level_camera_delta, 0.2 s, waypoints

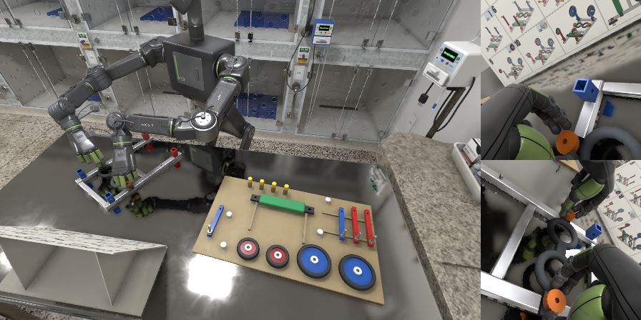R -560 682 705, 4 100 -3, 69 -5 -72, 27, tips 15 25 124, 24 67 126, 7 67 125, -10 40 66, -21 39 60. L -408 681 590, 2 100 -4, -17 4 98, 27, tips 15 -25 124, 23 -65 125, 6 -68 125, -10 -40 66, -21 -39 59. Base. Camera 725, 1 69 73, 100 -1 0

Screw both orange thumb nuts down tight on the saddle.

R500500499500502501494t500503500i500497499m500495500r500500499l500500500 L500500500500501501497t500501500i500503500m500504500r500500500l500501499 B500500500
